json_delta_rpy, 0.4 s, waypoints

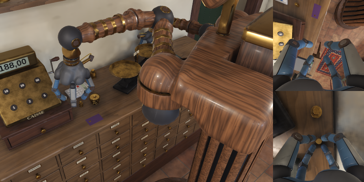R 784 -579 22, 10 14 -98, 47 -88 -8, 33, tips 0 -26 179, 26 0 178, 0 26 178, -26 0 178. L 482 302 298, 12 2 -99, -60 -79 -9, 59, tips 0 40 179, 39 0 179, 0 -39 179, -39 0 178. Base. Camera -232 742 973, 50 -60 -62, -75 -66 2

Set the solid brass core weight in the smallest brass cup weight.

{"right": {"position": {"x": -23.7, "y": -31.3, "z": -2.9}, "rotation": {"roll": -8.3, "pitch": 6.0, "yaw": -0.3}, "thumb": {"thumb_x": 0.0, "thumb_y": -0.2, "thumb_z": 0.1}, "index": {"index_x": 0.3, "index_y": 0.0, "index_z": 0.2}, "middle": {"middle_x": 0.0, "middle_y": 0.2, "middle_z": 0.1}, "ring": {"ring_x": -0.4, "ring_y": 0.0, "ring_z": 0.2}}, "left": {"position": {"x": -0.1, "y": 0.2, "z": 0.0}, "thumb": {"thumb_x": 0.0, "thumb_y": 0.1, "thumb_z": 0.0}, "index": {"index_x": 0.1, "index_y": 0.0, "index_z": 0.0}, "middle": {"middle_x": 0.0, "middle_y": 0.2, "middle_z": -0.5}, "ring": {"ring_x": 0.7, "ring_y": -0.1, "ring_z": -0.7}}}
